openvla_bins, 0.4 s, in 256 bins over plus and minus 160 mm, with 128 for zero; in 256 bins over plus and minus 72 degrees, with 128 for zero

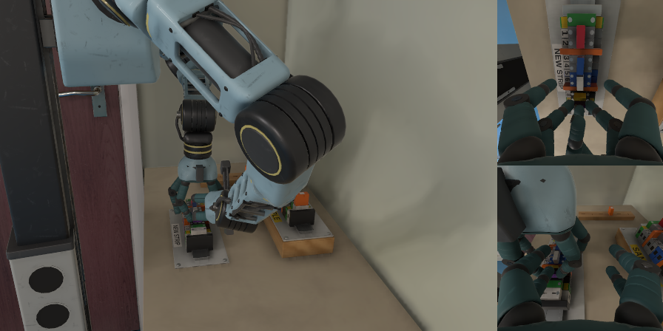R -65 85 953, -21 3 98, 97 -6 22, 81, tips 19 -49 131, 19 49 131, -19 49 131, -19 -49 131. L -117 102 968, -6 94 35, 97 -2 23, 66, tips 18 41 131, 19 -41 131, -19 -16 133, -19 15 132. Base. Camera 542, 3 -92 -39

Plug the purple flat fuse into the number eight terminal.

128 133 130 128 128 128 186 128 128 128 128 128 128 128 128 128 128 128 127 128 129 128 128 128 128 151 128 128 128 128 128 128 128 126 129 128 128 128 128 128 128
